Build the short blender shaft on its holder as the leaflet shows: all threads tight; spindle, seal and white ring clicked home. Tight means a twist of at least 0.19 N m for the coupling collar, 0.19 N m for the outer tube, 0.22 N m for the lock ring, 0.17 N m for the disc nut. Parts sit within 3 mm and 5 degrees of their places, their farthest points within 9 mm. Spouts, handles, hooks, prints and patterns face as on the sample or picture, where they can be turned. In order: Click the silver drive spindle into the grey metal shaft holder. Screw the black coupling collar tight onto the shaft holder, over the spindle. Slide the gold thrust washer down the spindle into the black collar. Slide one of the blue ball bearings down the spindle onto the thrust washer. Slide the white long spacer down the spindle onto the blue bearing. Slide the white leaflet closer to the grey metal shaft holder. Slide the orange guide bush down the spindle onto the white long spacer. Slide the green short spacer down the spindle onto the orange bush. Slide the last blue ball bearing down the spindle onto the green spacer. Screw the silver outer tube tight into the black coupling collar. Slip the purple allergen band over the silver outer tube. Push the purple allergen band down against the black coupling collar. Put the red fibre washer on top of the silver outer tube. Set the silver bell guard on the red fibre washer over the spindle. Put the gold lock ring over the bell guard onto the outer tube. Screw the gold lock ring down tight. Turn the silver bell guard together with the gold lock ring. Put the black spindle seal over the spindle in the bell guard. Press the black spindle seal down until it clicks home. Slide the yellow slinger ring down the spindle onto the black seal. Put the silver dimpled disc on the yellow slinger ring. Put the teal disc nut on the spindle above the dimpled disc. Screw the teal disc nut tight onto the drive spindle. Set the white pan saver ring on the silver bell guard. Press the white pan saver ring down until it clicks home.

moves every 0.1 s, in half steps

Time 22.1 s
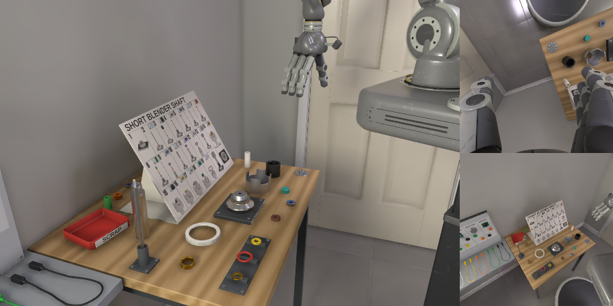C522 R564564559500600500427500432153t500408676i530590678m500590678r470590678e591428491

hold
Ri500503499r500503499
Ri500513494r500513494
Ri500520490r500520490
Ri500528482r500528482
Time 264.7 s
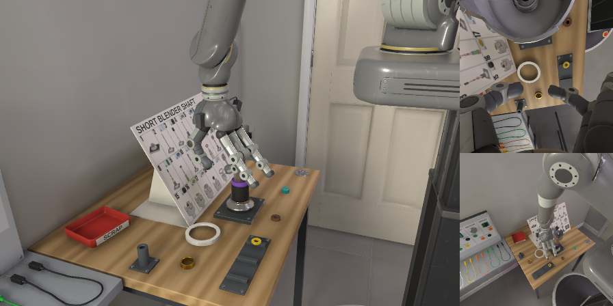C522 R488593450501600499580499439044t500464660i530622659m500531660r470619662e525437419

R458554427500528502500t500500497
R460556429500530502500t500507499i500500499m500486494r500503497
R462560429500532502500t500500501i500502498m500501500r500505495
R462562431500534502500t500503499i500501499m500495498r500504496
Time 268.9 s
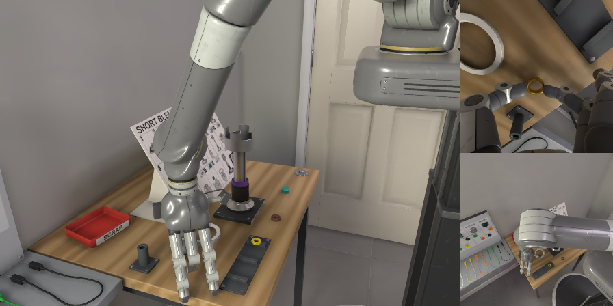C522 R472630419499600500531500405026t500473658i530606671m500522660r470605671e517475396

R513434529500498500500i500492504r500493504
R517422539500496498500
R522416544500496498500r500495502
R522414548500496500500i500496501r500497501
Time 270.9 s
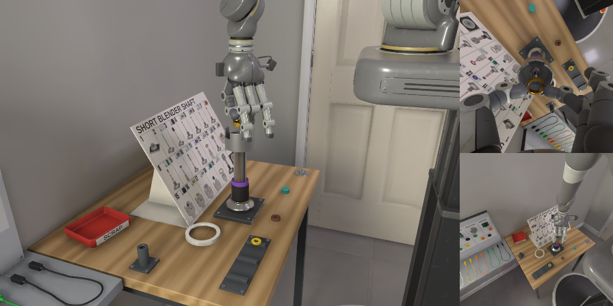C522 R503570478498600500545501411026t500473658i530594676m500522660r470594677e538421429

hold
R500500500
hold
hold
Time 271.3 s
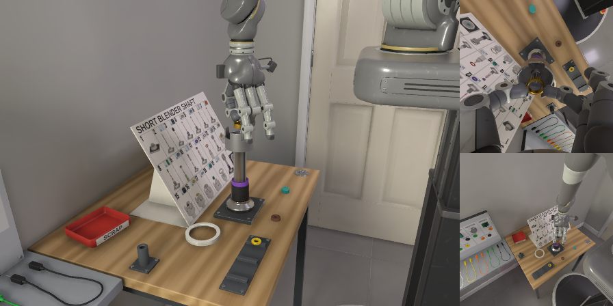C522 R503570478498600501545502411026t500473658i530594676m500522660r470594677e537421429

hold
R498504500498502498500
R498512500498502496500
R498522500
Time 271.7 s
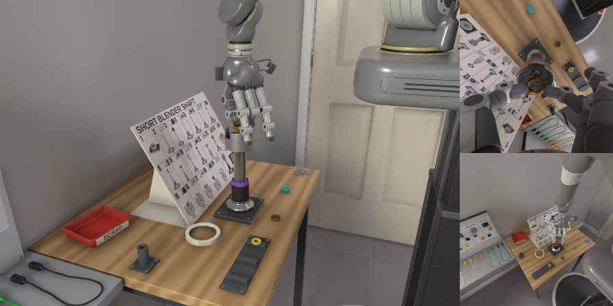C522 R503572478500600500544500410026t500473658i530594676m500522660r470594677e535423429

R498530498
R500528500
R500522500
R500514500
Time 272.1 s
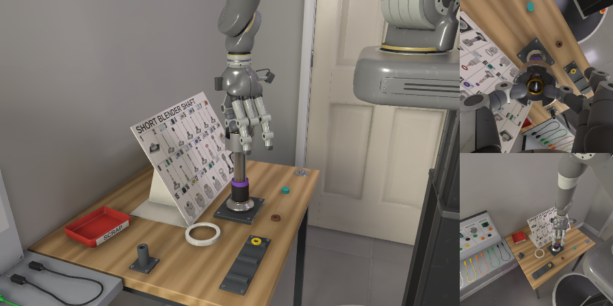C522 R503578478500600500544500410026t500473658i530594676m500522660r470594677e531426431

R502508500
R502504500
hold
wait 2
Rt500502499m500497499
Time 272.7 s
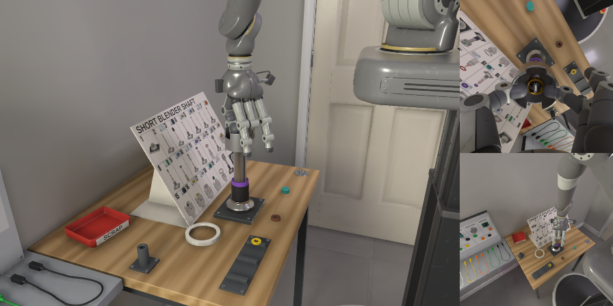C522 R503579478500600500544500410026t500473658i530594676m500522660r470594677e530427431

Rt500499500m500499500
Rt500498500m500502500
Rt500497500m500503500
Rt500494500i500506498m500507500r500506497
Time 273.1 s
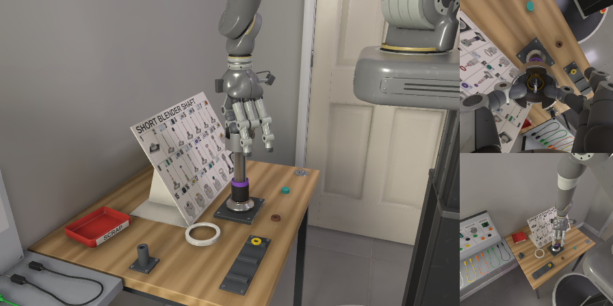C522 R503579478500600500544500410030t500471658i530594676m500524660r470594677e530427431

Rt500494500i500518491m500509500r500517491
Ri500520489r500523486
Ri500518488r500521486
Ri500514489r500514489
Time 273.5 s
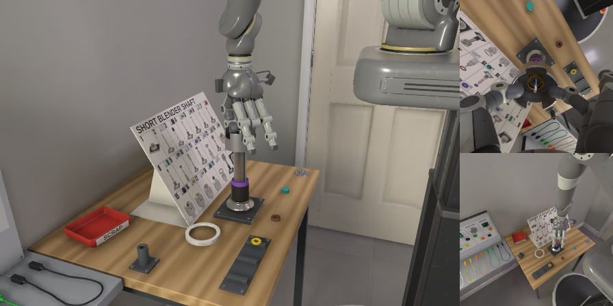C522 R503579478500600500544500410042t500466658i530615664m500531660r470618663e530427431

Rt500497502i500511491m500501500r500509492
Rt500503499i500504497m500496498r500502498
Rt500505499i500494505m500493498r500494505
R500496500t500504501i500493505m500496501r500494505
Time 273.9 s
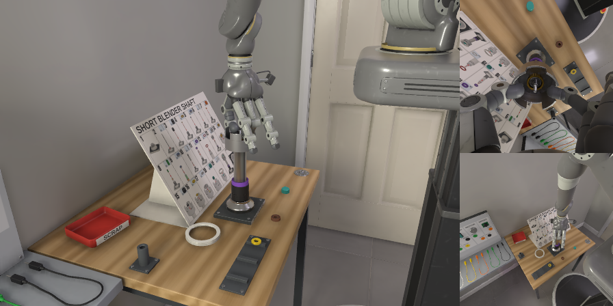C522 R503579478500600500544500410036t500468657i530619661m500527658r470619661e530427431

R500484500t500493511i500498501m500509511r500499501
R500472500t500478517i500506495m500523517r500505496
R502464498t500475516i500507495m500526516r500507494
R503466492t500481509i500505496m500520509
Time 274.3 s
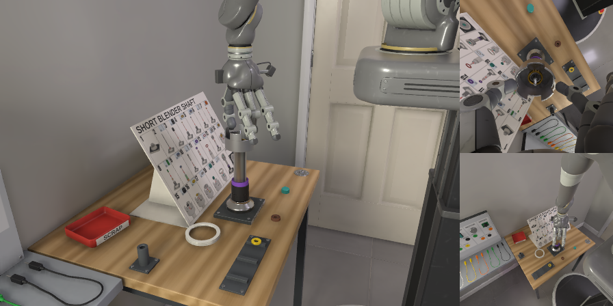C522 R503572478499600500544500410078t500449674i530623658m500550676r470623658e534423430

R504478480i500503498
R508488471
R510494471
R508496473t500500498
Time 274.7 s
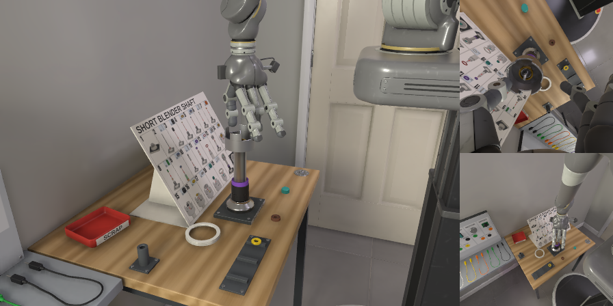C522 R505570472500600500544500410091t500442676i530625657m500556678r470624657e540420426

R506496475500500498500t500499499
R505498484t500499500
R503500492
hold
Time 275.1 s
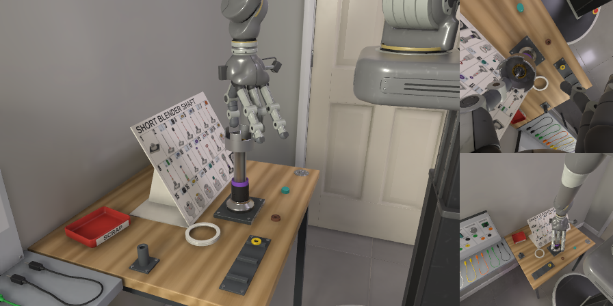C522 R506569468500600500544500410092t500441676i530625657m500556678r470624657e542420424

hold
R500510502
R500524500
R500534500
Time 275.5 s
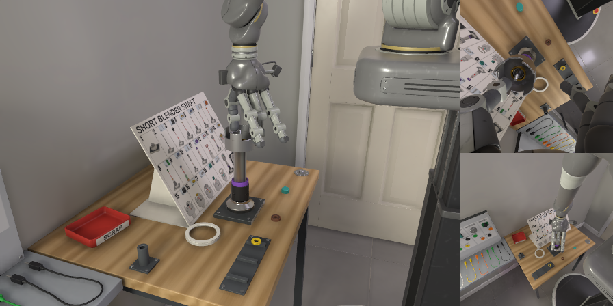C522 R506573469501600500544500410092t500441676i530625657m500556678r470624657e539421425

R500536502
R500528500
R500516500
hold
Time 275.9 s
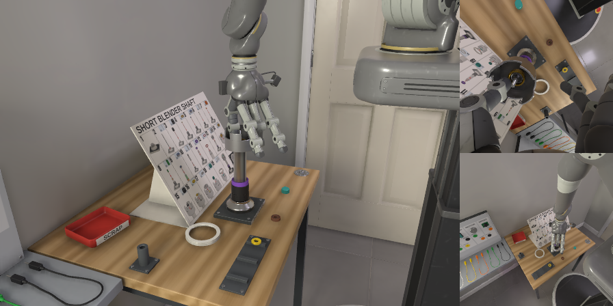C522 R506578469500600500544500410092t500441676i530625657m500556678r470624657e534425426

hold
R500502500
hold
hold
R494502499498524500500
